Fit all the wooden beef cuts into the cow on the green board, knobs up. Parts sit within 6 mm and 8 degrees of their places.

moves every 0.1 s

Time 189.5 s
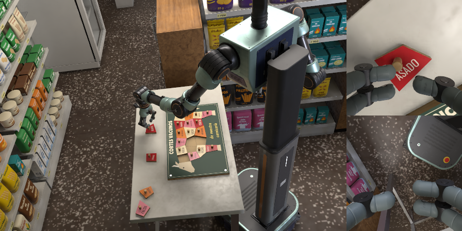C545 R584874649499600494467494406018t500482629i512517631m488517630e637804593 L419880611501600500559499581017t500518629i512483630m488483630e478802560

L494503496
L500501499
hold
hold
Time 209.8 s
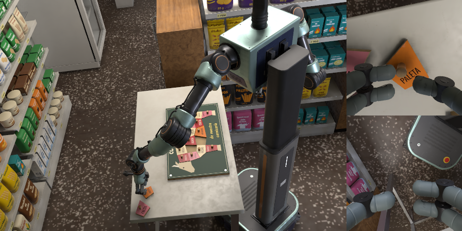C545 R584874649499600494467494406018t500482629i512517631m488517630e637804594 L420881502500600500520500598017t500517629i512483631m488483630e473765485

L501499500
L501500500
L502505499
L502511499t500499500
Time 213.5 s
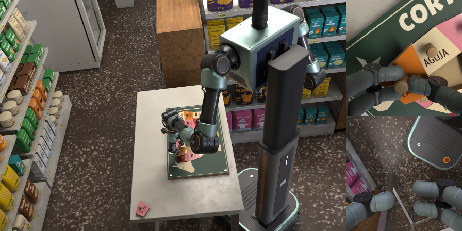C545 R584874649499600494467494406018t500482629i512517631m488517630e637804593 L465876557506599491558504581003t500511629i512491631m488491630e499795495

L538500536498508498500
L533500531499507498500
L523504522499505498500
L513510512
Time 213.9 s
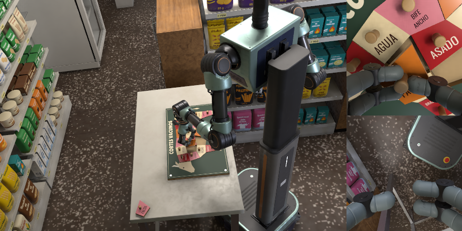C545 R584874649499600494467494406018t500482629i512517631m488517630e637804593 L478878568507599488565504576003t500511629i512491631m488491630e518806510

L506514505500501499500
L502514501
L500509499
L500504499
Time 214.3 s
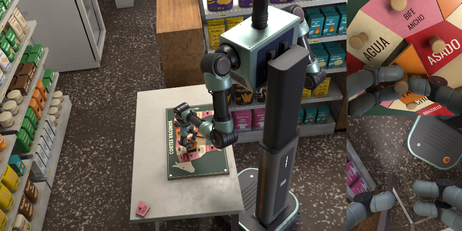C545 R584874649499600494467494406018t500482629i512517631m488517630e637804594 L479883568508599488566504575003t500511629i512491631m488491630e521808513

hold
hold
hold
L500501498499498501500
L500502496498496502500
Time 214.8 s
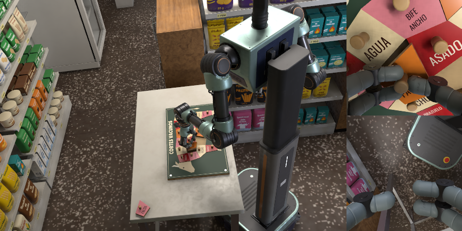C545 R584874649499600494467494406018t500482629i512517631m488517630e637804594 L478883568507599488564505576003t500511629i512491631m488491630e521808513

L500503496498496501500
L500504498
L499504500
hold
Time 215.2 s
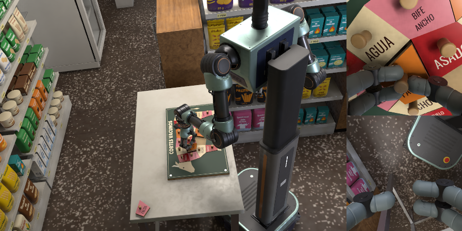C545 R584874649499600494467494406018t500482629i512517631m488517630e637804594 L478885567507599486562506578003t500511629i512491631m488491630e521808514

L499501500500500501500
hold
L500501499501500502500
L501502499503500503500
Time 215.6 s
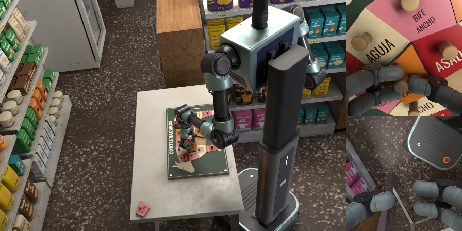C545 R584874649499600494467494406018t500482629i512517631m488517630e637804594 L478885567505599488562507578003t500511629i512491631m488491630e522808514

L501503499504500504500
L501503499505500504500
L501503499505500504500
L501503499504500504500
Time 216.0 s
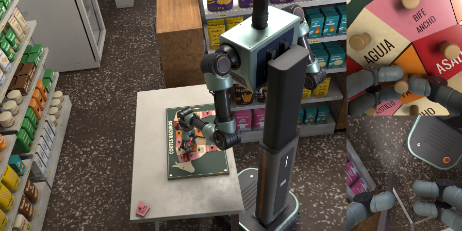C545 R584874649499600494467494406018t500482629i512517631m488517630e637804594 L478887567500600494562505578003t500511629i512491631m488491630e524806510

L501503499
L500503500
Lt500499500i500501500
Lt500501500i500499500m500499500
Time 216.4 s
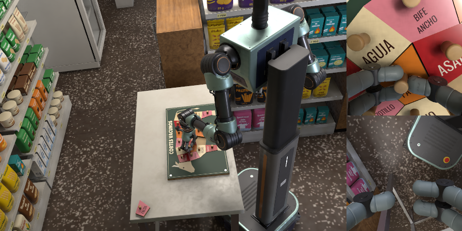C545 R584874649499600494467494406018t500482629i512517631m488517630e637804594 L478888566498600495562505578004t500512629i512490631m488491630e525806509

Lt500503500i500498500m500497500
Lt500504500i500496500m500496500
Lt500504500i500496500m500496500
Lt500502500i500496500m500496500
Lt500501500
hold
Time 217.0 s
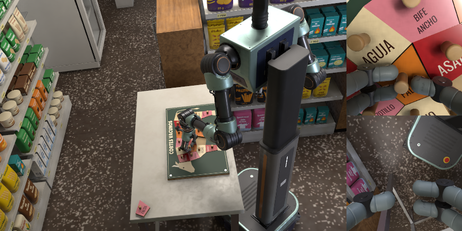C545 R584874649499600494467494406018t500482629i512517631m488517630e637804594 L478888566498600495562505578013t500516629i512485631m488486630e525806509

hold
hold
L501492500t500503500i500498500m500498500
L501485500
L500479499t500502500m500498500
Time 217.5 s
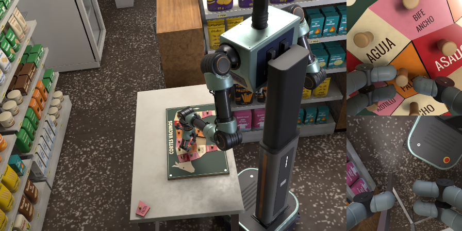C545 R584874649499600494467494406018t500482629i512517631m488517630e637804594 L478884566498600495562505579017t500518629i512484631m488484630e525805508

L497477497
L490484491
L480492484
L471498476501500500500
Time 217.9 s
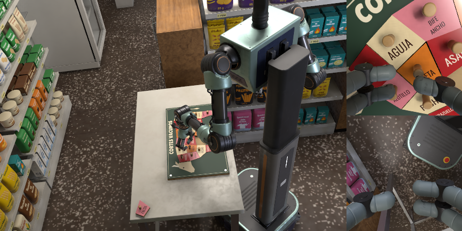C545 R584874649499600494467494406018t500482629i512517631m488517630e637804594 L472879562498600496562505579017t500518629i512483631m488483631e518802502

L464499470
L461500466
L461500465501501499500
L462499464
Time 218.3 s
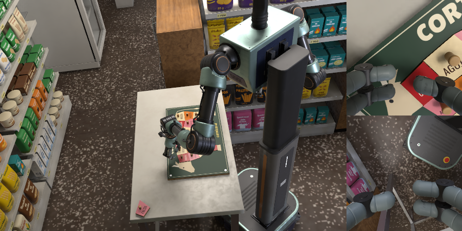C545 R584874649499600494467494406018t500482629i512517631m488517630e637804594 L455879548499600497563503578017t500518629i512483631m488483631e496789490

L464499464
L465499463
L467499462
L468499461501501500500
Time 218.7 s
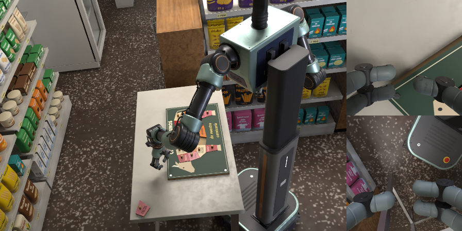C545 R584874649499600494467494406018t500482629i512517631m488517630e637804594 L440879533499600497563502578017t500518629i512483631m488483631e480774485

L468499459
L470499458
L472499457
L475499455501500501500
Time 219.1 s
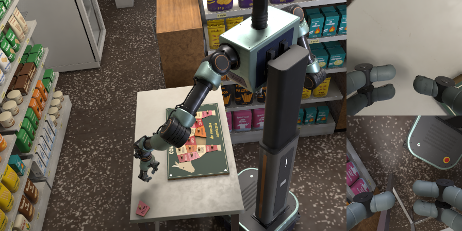C545 R584874649499600494467494406018t500482629i512517631m488517630e637804594 L426879516500600498563501577017t500518629i512483631m488483631e473764485

L478499454
L481498452500501500500
L484499451
L488499451500501500500
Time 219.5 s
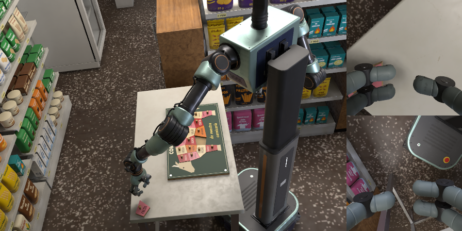C545 R584874649499600494467494406018t500482629i512517631m488517630e637804594 L417879496500600499564501577017t500518629i512483631m488483631e471762485

L493500452501500500500
L497502459
L500504470
L501505483
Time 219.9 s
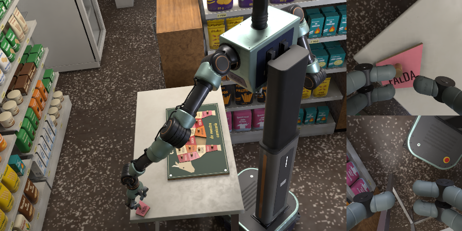C545 R584874649499600494467494406018t500482629i512517631m488517630e637804594 L415880480500600501564500577017t500518629i512483631m488483631e472766486

L501504493
hold
hold
hold
hold
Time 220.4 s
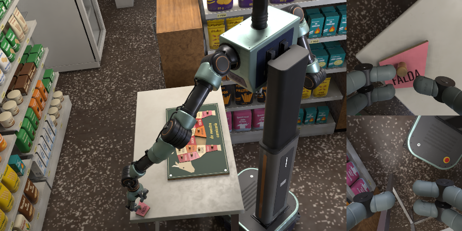C545 R584874649499600494467494406018t500482629i512517631m488517630e637804594 L415881479500600500564500577017t500518629i512483631m488483631e473768487

hold
L502498501
hold
L501498500
hold
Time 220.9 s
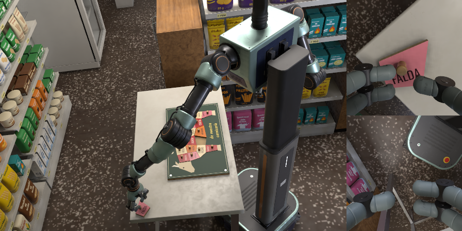C545 R584874649499600494467494406018t500482629i512517631m488517630e637804594 L415881479500600500564500577017t500518629i512483631m488483631e473768486

hold
L501505501
L500512500t500499500i500501500
L500516500t500497499i500502499m500502499
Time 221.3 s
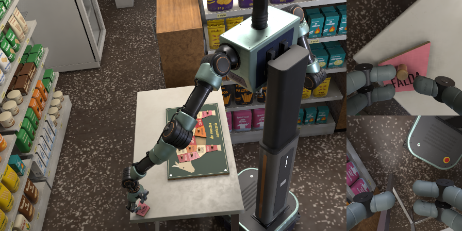C545 R584874649499600494467494406018t500482629i512517631m488517630e637804594 L415884479500600500564500577017t500518629i512484631m488483631e474772488

L501516501t500497500i500503500m500503500
L501513501t500499500i500501500m500501500
L501508501t500499500i500501500m500501500
L501503500t500501500
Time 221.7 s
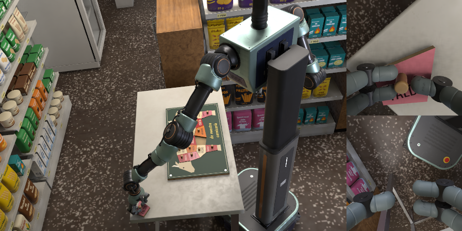C545 R584874649499600494467494406018t500482629i512517631m488517630e637804594 L415890479500600500564500577013t500515629i512485631m488485630e474779494

Lt500499499i500502499m500501499
Lt500500501i500501500m500501500
Lt500499500i500501500m500501500
Lt500496501i500505501m500504501
Li500505500
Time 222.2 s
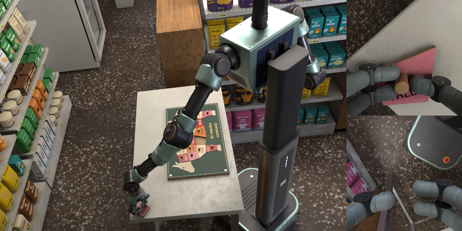C545 R584874649499600494467494406018t500482629i512517631m488517630e637804594 L415890479500600500564500577008t500513629i512488631m488487631e474779494

Lt500496500i500505500m500505500
Lt500496500i500506500m500505500
Lt500501500m500505500
Lt500500499i500501499m500501499
Lt500499498
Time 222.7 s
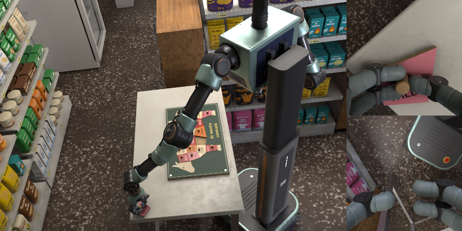C545 R584874649499600494467494406018t500482629i512517631m488517630e637804594 L415890479500600500564500577003t500512630i512493631m488492631e474779494

L501498501t500496498i500501498m500501498
L501492501t500497499m500502499
L500484501
L501475505
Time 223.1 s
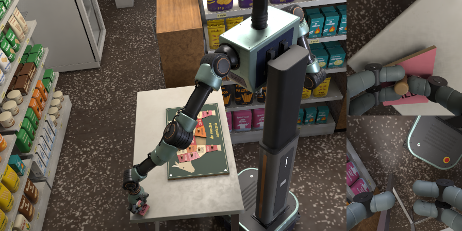C545 R584874649499600494467494406018t500482629i512517631m488517630e637804594 L415887479500600500564500577002t500511629i512492630m488491630e474776491

L502470513500499500500
L505475528500498499500
R501500501 L508483542499497499500
L512491552499496499500
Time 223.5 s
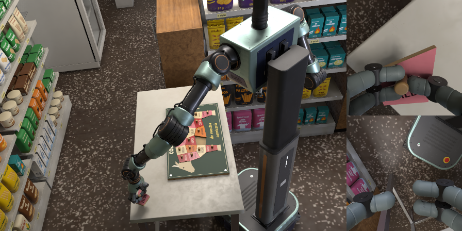C545 R584874649499600494467494406018t500482629i512517631m488517630e637804594 L417877489500600499562501579002t500511629i512492630m488492630e470760485

L516496555499495498500
L520498553499495498500
L523499551499495499500
L526499550499495499500
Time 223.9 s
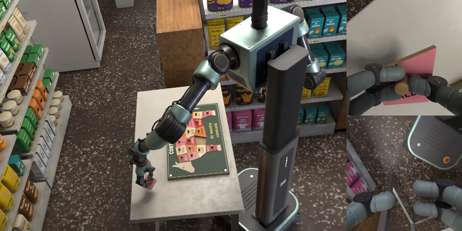C545 R584874649499600494467494406018t500482629i512517631m488517630e637804594 L426877511502600497557501582002t500511629i512492630m488492630e469759485

L529499550499495499500
L530499547499495499500
L533499547499495499500
L535499546498495499500
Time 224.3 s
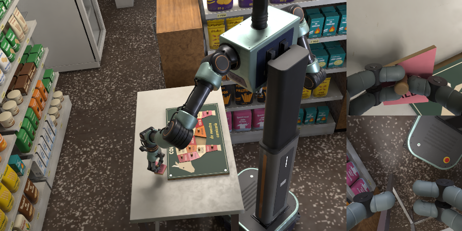C545 R584874649499600494467494406018t500482629i512517631m488517630e637804594 L439877531504600495551502586002t500511629i512492630m488492630e476769485

L535499544498495499500
L537499543498495499500
L539499543499495499500
L539499541499495499500
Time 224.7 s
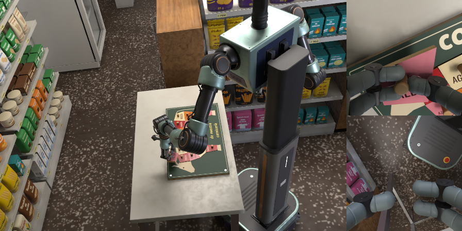C545 R584874649499600494467494406018t500482629i512517631m488517630e637804594 L455877548505600493544504590002t500511629i512492630m488492630e490787490

L540499541498496499500
L540499539498496499500
L541500539498495499500
L542500539498495499500
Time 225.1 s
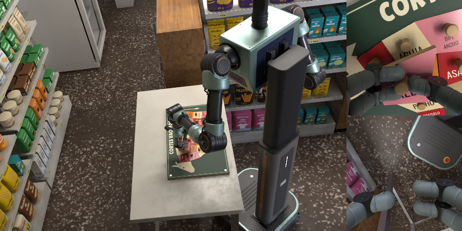C545 R584874649499600494467494406018t500482629i512517631m488517630e637804594 L472877564507599491538506592002t500511629i512492630m488492630e511804505

L541499537498496499500
L539500533498496499500
L533501527499496499500
L521506517
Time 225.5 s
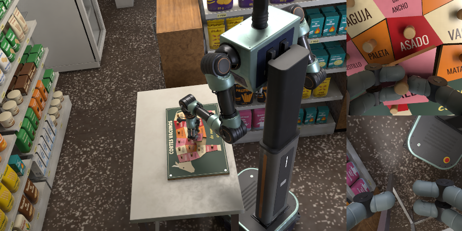C545 R584874649499600494467494406018t500482629i512517631m488517630e637804594 L488877577509599489533508594002t500511629i512492630m488492630e534810524

L510512508499499500500
L503514502
L501512500
L500506500501500500500
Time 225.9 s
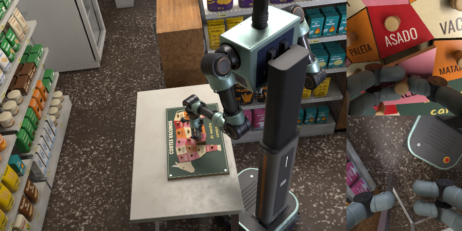C545 R584874649499600494467494406018t500482629i512517631m488517630e637804594 L491882580509599488532509594002t500511629i512492630m488492630e537810528

L500502500
hold
hold
hold
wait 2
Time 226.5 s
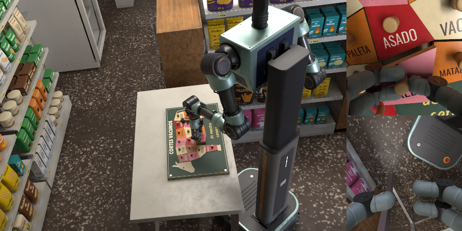C545 R584874649499600494467494406018t500482629i512517631m488517630e637804594 L491882580509599488532508594002t500511629i512492630m488492630e537810527

L500500499
hold
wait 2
L499504500
L499508499500501499500
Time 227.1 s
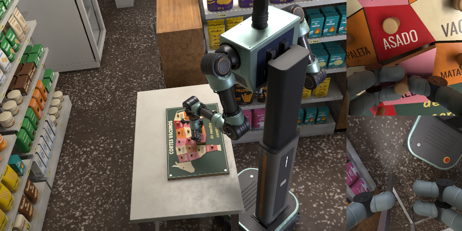C545 R584874649499600494467494406018t500482629i512517631m488517630e637804594 L491884580509599488532508594002t500511629i512492630m488492630e537810527

L499507499
L500503500
L500501502
L500500502
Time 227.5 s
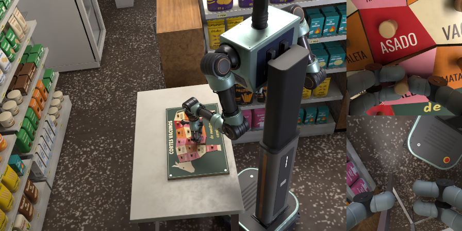C545 R584874649499600494467494406018t500482629i512517631m488517630e637804594 L491885580510599488533508594002t500511629i512492630m488492630e535810528

L500501501502500501500
L500502499503500503500
L501503498504500504500
L501503499505500505500
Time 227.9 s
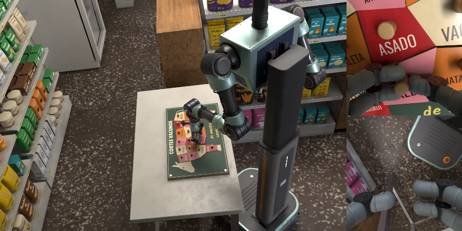C545 R584874649499600494467494406018t500482629i512517631m488517630e637804594 L491886580507599492532506594002t500511629i512492630m488492630e537810526

L501503499505500505500
L501503499504500504500
L501503499
L500503499
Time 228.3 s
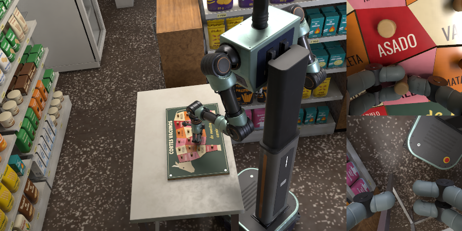C545 R584874649499600494467494406018t500482629i512517631m488517630e637804594 L491888580502600497532502595002t500511629i512492630m488492630e540808523

Lt500500499i500500499m500499500
L500500500t500503500i500496500m500496500
Lt500505500i500493500m500494500
Lm500494500
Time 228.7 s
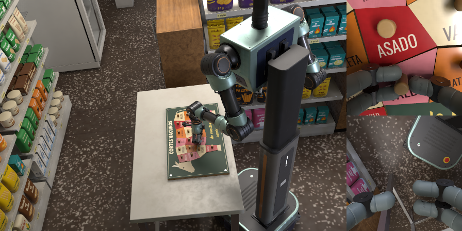C545 R584874649499600494467494406018t500482629i512517631m488517630e637804594 L491888580502600497532502595009t500514629i512488630m488488630e540808523

Li500495500
Li500498500m500498500
hold
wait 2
L500496500t500502500i500498500m500498500
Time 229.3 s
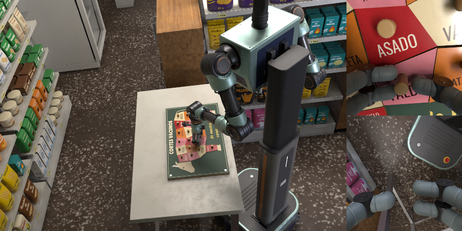C545 R584874649499600494467494406018t500482629i512517631m488517630e637804594 L491888580502600497532502595014t500516629i512485630m488485630e540808523

L500492500
L500485499
L501479498t500504500i500496500m500496500
L501473495t500512502i500489500m500489500
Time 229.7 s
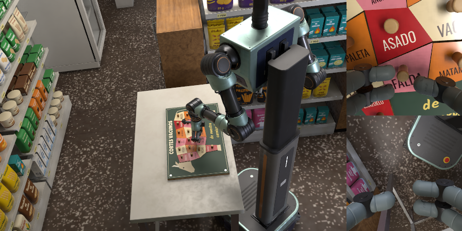C545 R584874649499600494467494406018t500482629i512517631m488517630e637804594 L491881579502600498532502595020t500519629i512482630m488482630e541808522

L500469491i500489500
L500468488
L500468488t500503500
L500471492
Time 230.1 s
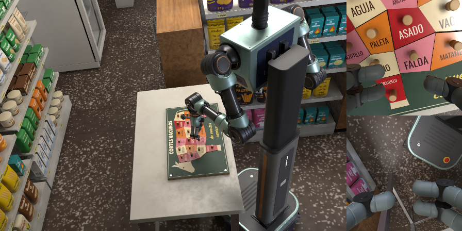C545 R584874649499600494467494406018t500482629i512517631m488517630e637804594 L491868575502600498532502595040t500529630i512472630m488473630e541805516

L500475497t500500499
L500482500
L500489500
L500495500
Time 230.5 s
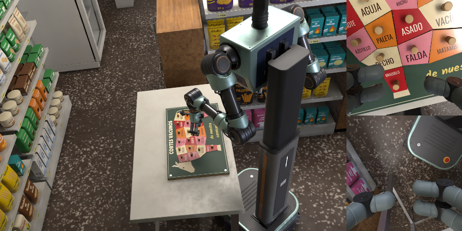C545 R584874649499600494467494406018t500482629i512517631m488517630e637804594 L491862574502600498532502595040t500529630i512472630m488472630e540805515

hold
hold
hold
hold
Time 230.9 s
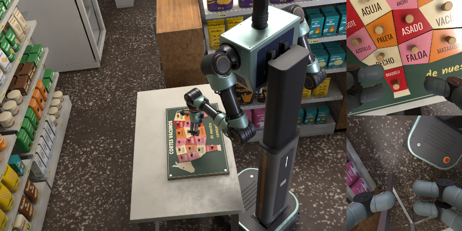C545 R584874649499600494467494406018t500482629i512517631m488517630e637804594 L491861574502600497532502595040t500529630i512472630m488472630e540805515

hold
hold
hold
hold
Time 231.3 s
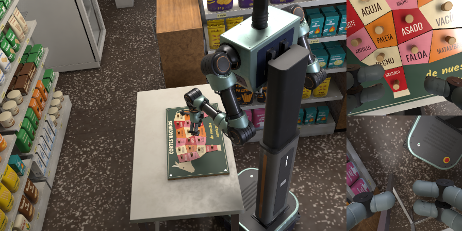C545 R584874649499600494467494406018t500482629i512517631m488517630e637804594 L491861574502600497532502595040t500529630i512472630m488472630e540805515

done
